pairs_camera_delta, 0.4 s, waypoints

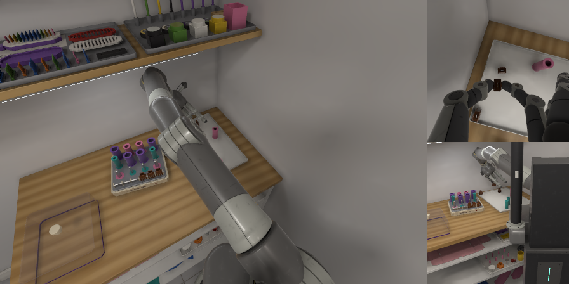R -139 -143 1008, 35 35 87, 68 55 -49, 14, tips 0 -21 176, 30 120 161, 0 17 178, -30 121 161. Base. Camera 778, 0 -66 -75

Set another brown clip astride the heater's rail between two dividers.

position x=-3 y=+4 z=-29 rotation rx=+0.0 ry=-11.1 rz=-13.3 grip=-4 thumb thumb_x=+0 thumb_y=+1 thumb_z=-1 index index_x=+0 index_y=-1 index_z=+0 middle middle_x=+0 middle_y=-2 middle_z=-1 ring ring_x=+0 ring_y=+0 ring_z=-1
